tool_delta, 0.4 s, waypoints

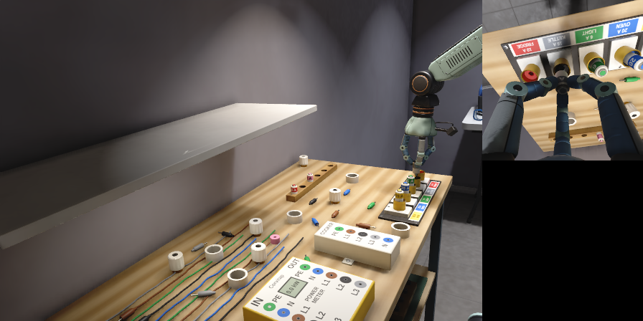R 531 410 1124, -7 100 0, -97 -6 -23, 15, tips 0 -16 146, 14 7 146, -14 8 146. Base. Camera 514, -3 30 95, 100 9 0

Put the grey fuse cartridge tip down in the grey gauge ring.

R500501516500500502485t500516491i479489486m522489487 B500500500
